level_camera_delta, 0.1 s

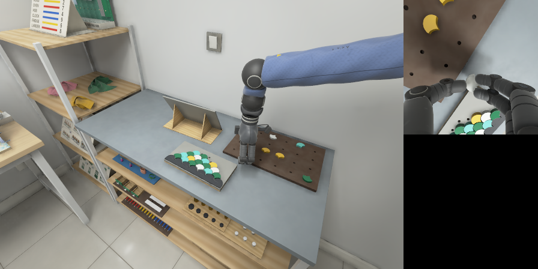R 172 576 569, 0 100 -5, -7 -5 -100, 14, tips 0 -20 159, 15 17 161, -15 17 160. Camera 629, 0 62 78, 100 0 0

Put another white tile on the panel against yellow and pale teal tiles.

R448502505501523500486t500505498i500495498m500496498
